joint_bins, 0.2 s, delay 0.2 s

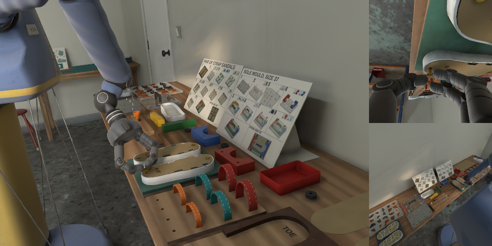R joints 99 47 -146 129 -85 -57 158, 574 -515 46, 44 -54 -72, 85 51 13, 5, tips 0 -16 159, 15 14 161, -15 9 159. Torso joints 778. Base. Camera 672 -1404 474, 3 95 -32, 99 -7 -9

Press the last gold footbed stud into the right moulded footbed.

128 128 128 128 128 128 128 0 128 127 128 128 128 128 128 128 128 128 128 128 128
